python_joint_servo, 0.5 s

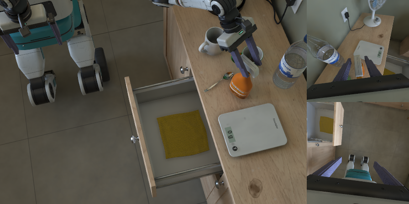R joints 155 -12 -126 45 -14 110 -131, 370 48 789, 0 0 -100, 0 -100 0, 128. L joints 96 61 -42 45 48 -87 1, 561 721 668, 56 32 -77, 50 -87 0, 54. Torso joints 177. Camera 1105 272 1882, -38 7 -92, 24 97 -2
right.servo_j([2.710, -0.217, -2.198, 0.791, -0.240, 1.913, -2.282])
right.gripper.move(0.128)
left.servo_j([1.680, 1.067, -0.733, 0.792, 0.839, -1.526, 0.010])
left.gripper.move(0.054)
torso.move(0.177)

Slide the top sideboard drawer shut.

right.servo_j([2.709, -0.217, -2.198, 0.789, -0.240, 1.914, -2.283])
left.servo_j([1.801, 0.995, -0.759, 0.812, 0.727, -1.654, 0.129])
